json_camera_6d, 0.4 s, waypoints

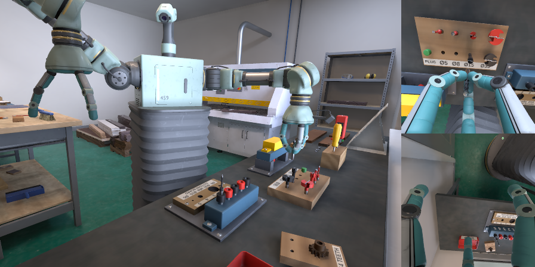R -310 -56 533, -3 97 22, 90 -7 44, 142, tips 0 -82 147, 71 41 147, -71 41 147. L 315 53 733, -3 98 21, -10 21 -97, 3, tips 0 8 146, 9 -6 146, -10 -5 146. Base. Camera 345, 3 -98 -22
{"right": {"position": [-0.310, -0.056, 0.533], "rotation": [-0.441, -0.212, 0.872, 0.897, -0.069, 0.436], "gripper": 0.142, "thumb": [0.000, -0.082, 0.147], "index": [0.071, 0.041, 0.147], "middle": [-0.071, 0.041, 0.147]}, "left": {"position": [0.315, 0.053, 0.733], "rotation": [0.994, 0.048, -0.096, -0.104, 0.210, -0.972], "gripper": 0.003, "thumb": [0.000, 0.008, 0.146], "index": [0.009, -0.006, 0.146], "middle": [-0.010, -0.005, 0.146]}, "base": [0.000, 0.000, 0.000]}

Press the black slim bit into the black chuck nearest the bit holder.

{"right": {"position": [-0.311, -0.055, 0.533], "rotation": [-0.441, -0.211, 0.872, 0.897, -0.070, 0.436], "gripper": 0.142, "thumb": [0.000, -0.082, 0.147], "index": [0.071, 0.041, 0.147], "middle": [-0.071, 0.041, 0.147]}, "left": {"position": [0.225, 0.034, 0.670], "rotation": [0.993, 0.053, -0.108, -0.117, 0.211, -0.971], "gripper": 0.000, "thumb": [0.000, -0.004, 0.139], "index": [-0.008, 0.006, 0.134], "middle": [0.010, 0.002, 0.134]}, "base": [0.000, 0.000, 0.000]}
